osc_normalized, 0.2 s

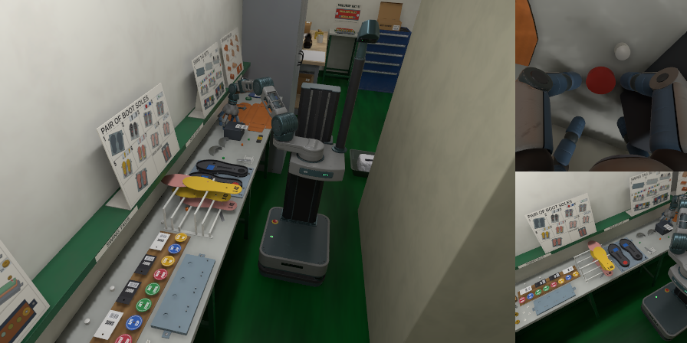R -256 -573 875, 12 -17 -98, 98 -16 14, 76, tips 0 -47 158, 47 0 158, 0 47 157, -47 0 158. Base. Camera 1645 -35 1855, -82 -13 -56, -20 98 5

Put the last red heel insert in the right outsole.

[0.000, 0.000, 0.000, 0.000, 0.000, 0.000, 0.12, 0.000, 0.039, 0.000, -0.036, 0.000, 0.000, 0.000, -0.038, -0.005, 0.037, 0.000, -0.004, 0.000, 0.000, 0.000]
